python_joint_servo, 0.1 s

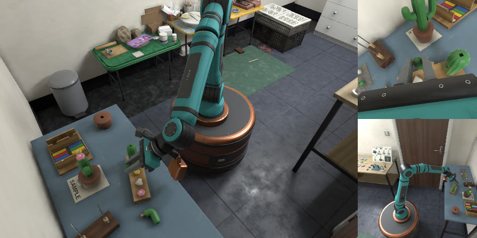R joints -19 13 103 -61 53 -81, 846 99 112, 57 -55 -61, -71 -70 -4, 22. Base. Camera 1120 507 836, -56 -40 -72, -58 81 0
arm.servo_j([-0.323, 0.224, 1.795, -1.061, 0.928, -1.406])
arm.gripper.move(0.022)
base.move(0.000, 0.000, 0.000)

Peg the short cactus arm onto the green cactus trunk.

arm.servo_j([-0.356, 0.172, 1.914, -1.290, 0.867, -1.319])
arm.gripper.move(0.000)
